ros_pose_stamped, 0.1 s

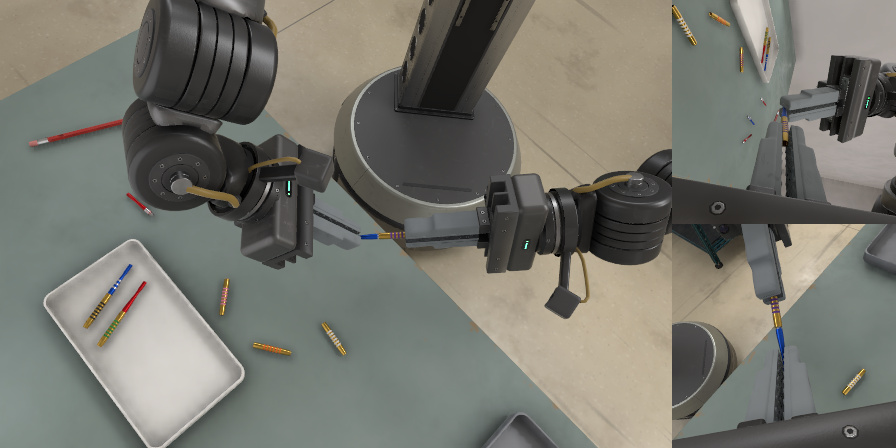R 649 -322 131, -1 75 -66, 100 5 4, 3. L 644 -249 140, 6 -97 -25, -19 -26 95, 6. Camera 875 -381 636, -42 9 -90, -4 99 11
right_pose: {position: {x: 0.6492, y: -0.3218, z: 0.1315}, orientation: {x: -0.621, y: -0.668, z: -0.297, w: 0.284}}
right_gripper: {position: 0.0033}
left_pose: {position: {x: 0.6444, y: -0.2494, z: 0.1401}, orientation: {x: 0.789, y: -0.057, z: 0.081, w: 0.606}}
left_gripper: {position: 0.0056}

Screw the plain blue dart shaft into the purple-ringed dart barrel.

right_pose: {position: {x: 0.6490, y: -0.3215, z: 0.1308}, orientation: {x: -0.620, y: -0.669, z: -0.296, w: 0.284}}
right_gripper: {position: 0.0003}
left_pose: {position: {x: 0.6446, y: -0.2497, z: 0.1399}, orientation: {x: 0.789, y: -0.057, z: 0.081, w: 0.606}}
left_gripper: {position: 0.0206}
